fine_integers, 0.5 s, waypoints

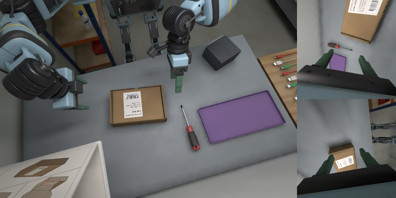R 616 -254 201, -17 15 -97, -98 5 18, 80. L 619 74 172, 51 -5 -86, -86 6 -51, 80. Base. Camera 846 -47 703, -32 2 -95, 18 98 -4
61610,-25439,20072,21195,-22665,-3520,7968,61936,7407,17247,-18582,19977,-5591,7954,0,0,0

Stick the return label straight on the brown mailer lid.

61632,-25468,20032,21168,-22662,-3527,7968,62630,8729,17878,-18605,20074,-5438,7954,-3,18,3
